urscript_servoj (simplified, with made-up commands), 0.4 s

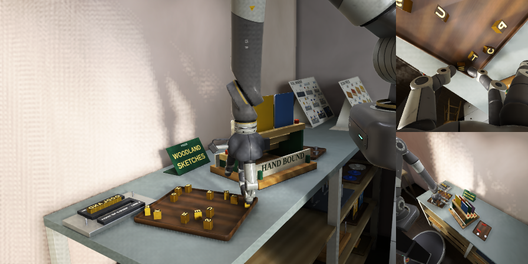R joints -16 40 -35 135 59 25 -12, 412 -119 931, 1 -4 -100, 34 -94 4, 26, tips 0 -26 176, 30 124 157, 0 23 179, -30 125 157. Torso joints 900. Base. Camera 293 763 1297, 27 -94 -21, -96 -26 -5
servoj([-0.2726, 0.7039, -0.6090, 2.3508, 1.0376, 0.4382, -0.2181])
rq_move(212)
set_thumb([0.000, -0.026, 0.176])
set_index([0.030, 0.124, 0.157])
set_middle([0.000, 0.023, 0.179])
set_ring([-0.030, 0.125, 0.157])
set_torso([0.900])
set_base([0.000, 0.000, 0.0000])

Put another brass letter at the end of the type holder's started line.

servoj([-0.2288, 0.7316, -0.5581, 2.3405, 1.1025, 0.4061, -0.2642])
rq_move(230)
set_thumb([0.000, -0.021, 0.175])
set_middle([0.000, 0.016, 0.178])
set_base([0.000, 0.000, -0.0001])
